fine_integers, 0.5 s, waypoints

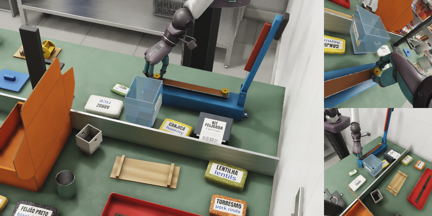R 548 -224 921, 1 0 -100, 52 -86 0, 18, tips 17 30 124, 24 65 125, 6 63 125, -11 43 56, -22 42 51. Base. Camera 1840 -242 2055, -70 2 -71, 0 100 4
54786,-22437,92119,30264,8421,105,1820,1716,3048,12417,2430,6459,12515,575,6278,12470,-1051,4332,5573,-2210,4160,5101,0,0,0

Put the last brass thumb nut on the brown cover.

55050,-22296,92356,30767,-5557,-53,355,1724,4751,11896,2237,5508,12243,564,5667,12278,-1072,4364,5546,-2170,4157,5107,-8,-14,-4
